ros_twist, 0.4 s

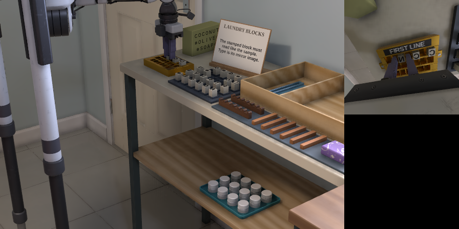R 723 74 40, 1 -1 -100, -8 -100 1, 24. Base. Camera -502 -1459 690, 57 71 -41, 77 -63 -2

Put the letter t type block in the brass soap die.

twist: {linear: {x: 0.000, y: -0.001, z: 0.032}, angular: {x: 0.00, y: 0.00, z: 0.00}}
gripper: {position: 0.030}
cmd_vel: {linear: {x: 0.000, y: 0.000}, angular: {z: 0.000}}
